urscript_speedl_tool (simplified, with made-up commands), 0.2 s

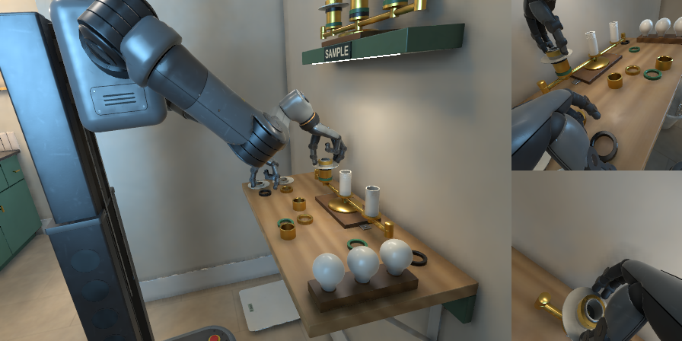R 210 296 914, 0 100 0, 98 0 19, 60, tips 15 8 123, 27 84 125, 6 84 124, -13 41 60. L -1 387 956, -17 91 -37, -94 -4 33, 47, tips 16 -3 123, 27 -89 124, 6 -44 75, -13 -40 66. Base. Camera 421, -3 33 94, 100 9 0

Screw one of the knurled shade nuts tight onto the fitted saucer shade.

right: speedl(in_tool([0.002, 0.002, -0.003, -0.02, -0.02, -1.44]), a=5)
right: rq_move(80)
right: set_thumb([0.002, 0.014, 0.002])
right: set_index([0.001, -0.006, 0.000])
right: set_middle([0.000, -0.006, 0.000])
right: set_ring([0.001, 0.000, 0.020])
left: speedl(in_tool([0.000, 0.000, 0.000, 0.00, 0.00, 0.00]), a=5)
left: rq_move(132)
left: set_thumb([0.000, 0.000, 0.000])
left: set_index([0.000, 0.000, 0.000])
left: set_middle([0.000, 0.000, 0.000])
left: set_ring([0.000, 0.000, 0.000])
set_base([0.000, 0.000, 0.00])
